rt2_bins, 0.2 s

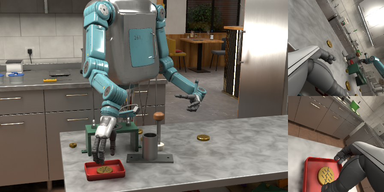R 433 -639 63, 4 -1 -100, 22 -97 2, 69, tips 15 5 124, 21 89 125, 4 89 125. L 325 69 97, -37 -92 13, -87 39 31, 96, tips 15 12 123, 21 -106 124, 4 -106 125. Base. Camera 1216 -1503 556, -57 79 -23, 81 59 1

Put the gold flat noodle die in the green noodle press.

0 142 151 156 121 112 145 68 128 128 128 128 128 128 128 128 128 128 128 128 128 128 128 0 128 128 128 128 128 128 128 128 128 128 128 128
